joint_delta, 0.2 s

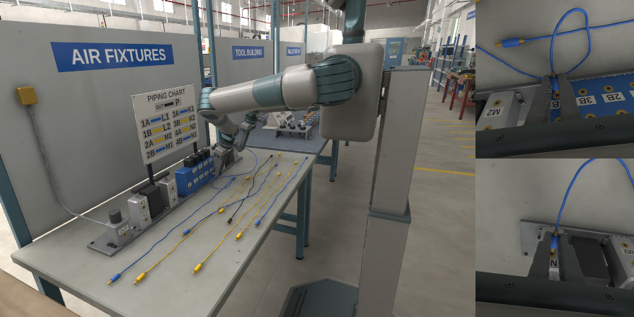R joints 47 53 -56 97 -127 74 -142, 670 -388 935, 34 1 -94, 0 100 1, 13. L joints 82 -4 -120 73 -113 57 -89, 672 -100 879, 35 0 -94, 0 100 0, 13. Torso joints 857. Base. Camera -47 1017 1448, 44 -83 -35, -89 -46 -5

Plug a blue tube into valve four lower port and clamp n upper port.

R509491497480503501484487 L498495500482507498481487 B500500500
